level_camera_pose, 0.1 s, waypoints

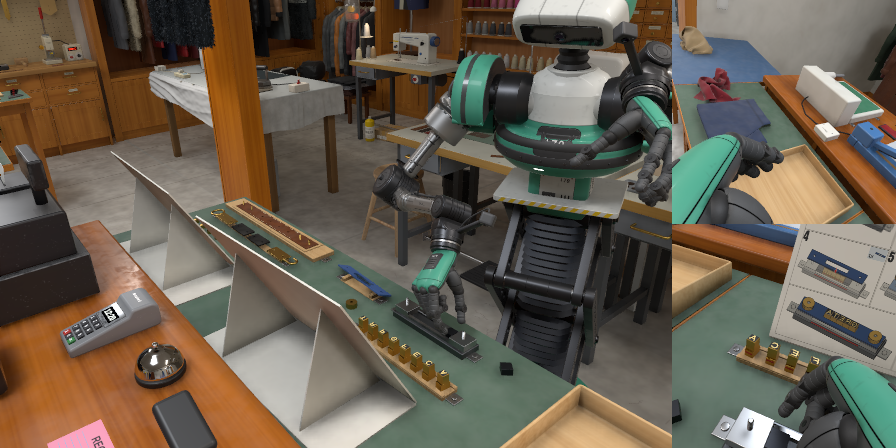R 189 611 858, 27 90 -34, -78 0 -63, 21, tips 15 22 124, 15 72 126, 7 43 71, -10 41 62, -22 40 56. L 372 274 724, -73 63 -27, -38 -4 92, 96, tips 15 12 123, 21 -106 124, 4 -106 125, -13 -107 122, -28 -104 102. Camera 1499, -2 42 91, 100 5 0
R547653464527590466422500437021t500500500i500500500m500500500r500500500l500500500 L593568431427563473462496592096t500500500i500500500m500500500r500500500l500500500

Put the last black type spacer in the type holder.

R548649462532590470433500426020m499500502r500500502l500500502
